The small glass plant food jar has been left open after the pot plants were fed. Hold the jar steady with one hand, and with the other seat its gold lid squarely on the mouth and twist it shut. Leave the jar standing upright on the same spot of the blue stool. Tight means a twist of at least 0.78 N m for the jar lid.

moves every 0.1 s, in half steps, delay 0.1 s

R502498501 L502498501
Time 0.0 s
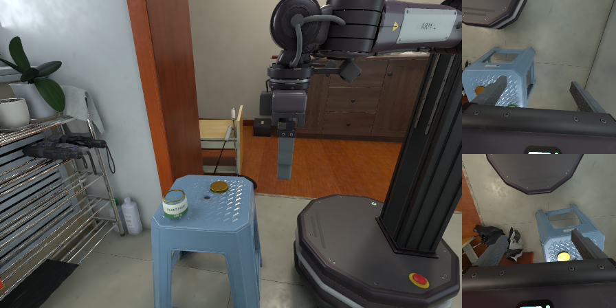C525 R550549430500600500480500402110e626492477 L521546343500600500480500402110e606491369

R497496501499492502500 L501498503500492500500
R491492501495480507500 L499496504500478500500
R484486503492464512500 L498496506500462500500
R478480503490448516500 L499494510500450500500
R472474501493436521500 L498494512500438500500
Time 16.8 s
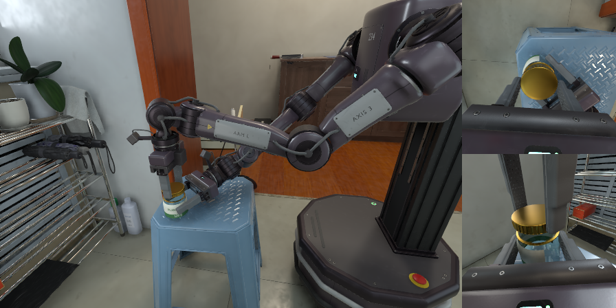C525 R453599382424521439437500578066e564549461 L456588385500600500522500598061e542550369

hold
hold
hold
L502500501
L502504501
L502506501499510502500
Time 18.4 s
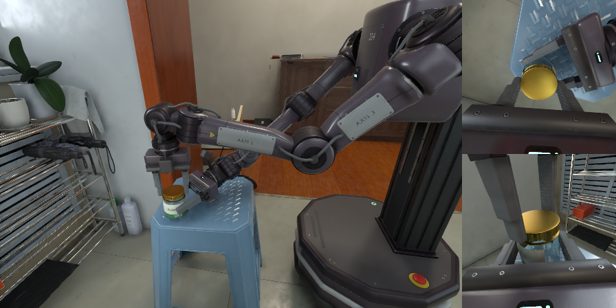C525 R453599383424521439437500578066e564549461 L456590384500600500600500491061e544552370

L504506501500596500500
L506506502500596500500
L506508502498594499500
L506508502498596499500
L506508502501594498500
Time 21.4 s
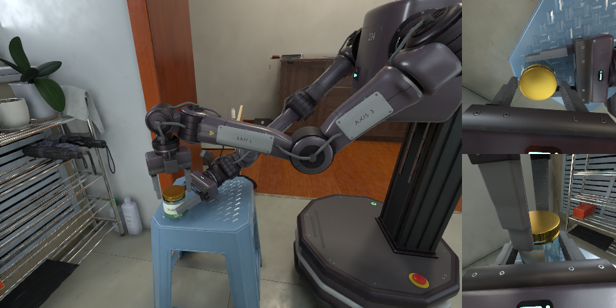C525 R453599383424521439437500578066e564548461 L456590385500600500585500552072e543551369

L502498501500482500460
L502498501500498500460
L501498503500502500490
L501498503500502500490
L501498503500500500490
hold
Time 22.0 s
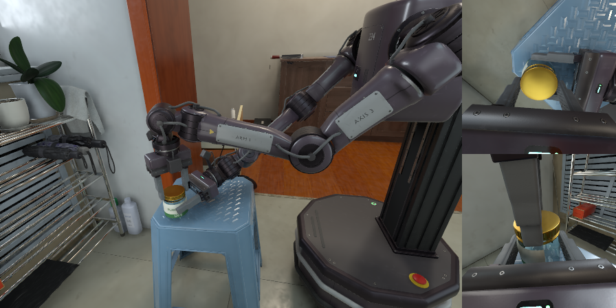C525 R453599383424521439437500578066e564549461 L456590384500600500581500559061e543551369

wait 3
L504500501500512500500
L504502501500530500500
L504506501500554500500
L502508501500578500500
L504510501500592500500
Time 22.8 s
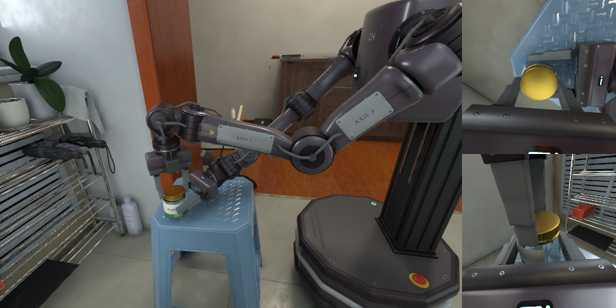C525 R453599383424521439437500578066e564548461 L456590384499600500594501533061e544552369

L504510501500596500500
L504508501500596500500
R502498501 L506508502500596500500
L506508502500592500500
L506506502501578498500
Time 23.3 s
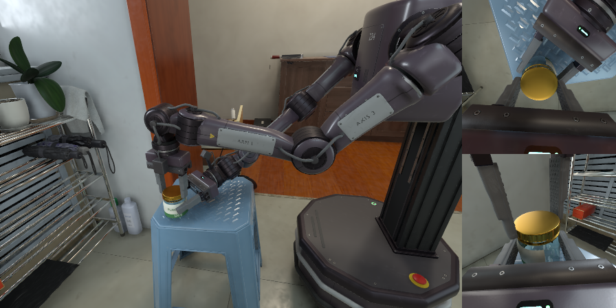C525 R453599383424520439437500578066e564549461 L456590384499600500585501448061e544552370

L506506502501562498500
L506508502500548500500
L506508502500540500500
L506508500501534498500
L506508500501528498500
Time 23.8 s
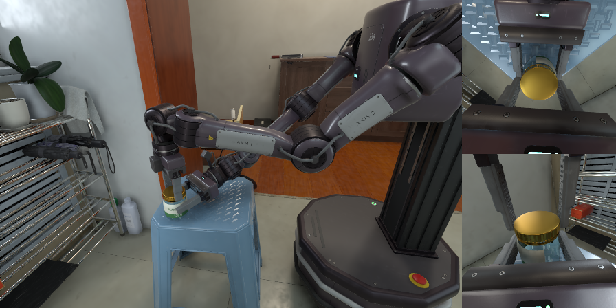C525 R453599383422521441439499579066e564549461 L456591385499600500553501415061e543551371

hold
L506510500499512497500
hold
L507508498500510500500
L507508498500512500500
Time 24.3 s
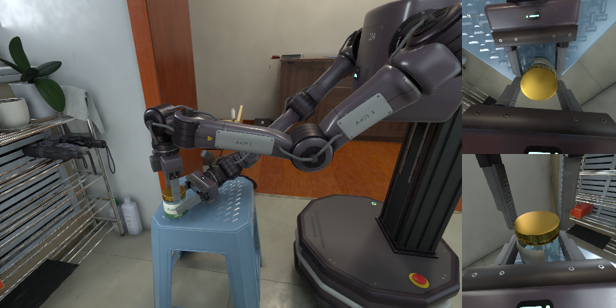C525 R453599383422521441439500580066e564549461 L456591385499600500547500412060e543551371

hold
L506510500
hold
L507508498
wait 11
L506508500499512497500
L506510500499516497500
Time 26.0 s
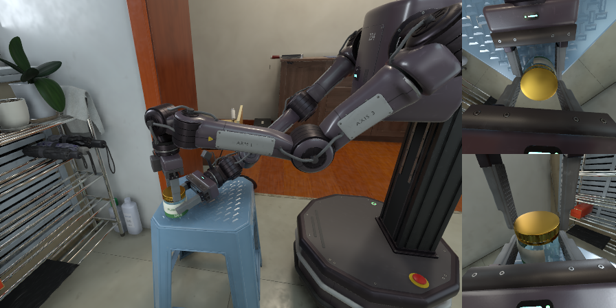C525 R453599383422521441439500580066e564549461 L456591385499600500545501411060e543551371

L507510498501516498500
L507510498501514498500
L507510498499514497500
L507510498499514497500
hold
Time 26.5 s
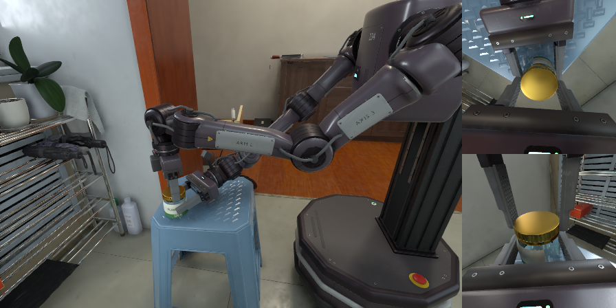C525 R453599383422521441440500580066e564549461 L456591385499600500540500408060e543551371

L507512498
hold
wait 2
L507508498501504498500
R503498499499492502521 L507504498501500498519
hold
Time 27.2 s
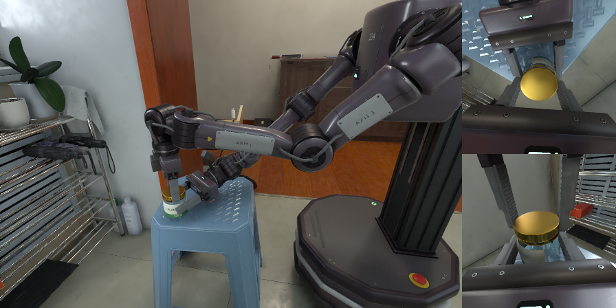C525 R453599383423521440439500579066e564549461 L456591385499600500541501409060e543551371

hold
R502498501
R502494501500498500500 L502496501500502500500
hold
R505496504500500500508 L502494501500500500505
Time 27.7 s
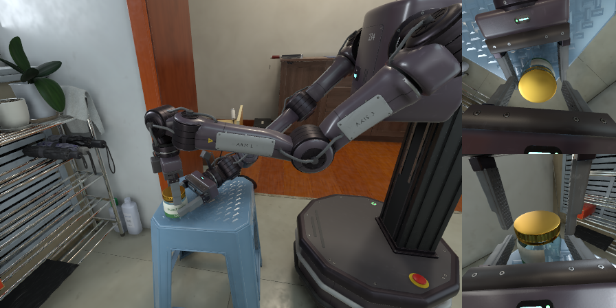C525 R453599383424521439437500578087e564549461 L456591384500600500539500408079e544551371

R515492512 L502486501
R528490523500500500514 L502474501499500502508
R542486536 L501462503499500504500
R554484545 L501456503500500506500
R560482551 L497450501502500513500
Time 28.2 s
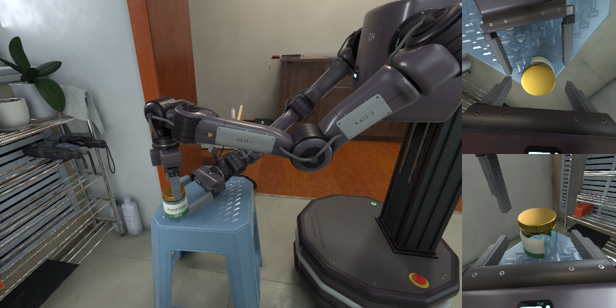C525 R462596390424521439438500578109e569554478 L456584385497600500539501408092e544551372

R563482550 L498446499503500520500
R556482541 L498448499503500520500
R542486532 L497458501503500516503
R524492517 L497476501
hold
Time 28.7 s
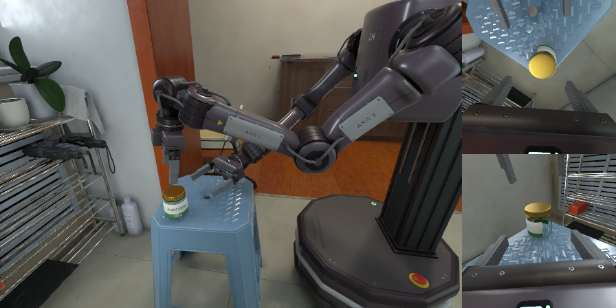C525 R474593400424521439437500578109e578557495 L455573385483598503539510408092e546553373

hold
hold
hold
hold
hold
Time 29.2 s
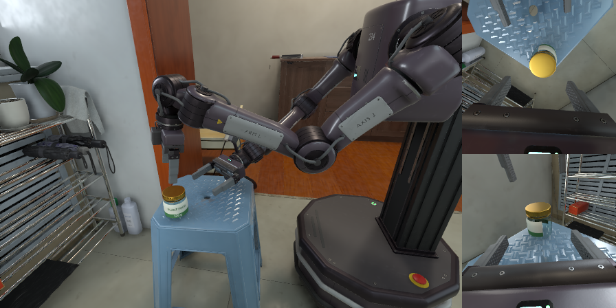C525 R474593399424521439437500578109e578557495 L455573385483599503539510408095e546553373

hold
hold
hold
hold
hold
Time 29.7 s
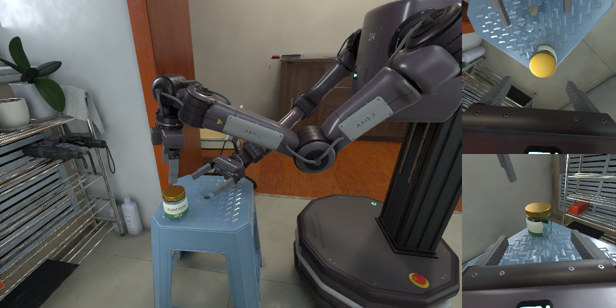C525 R474593399424521439437500578109e578557495 L455573385483599503539510408095e546553373

done
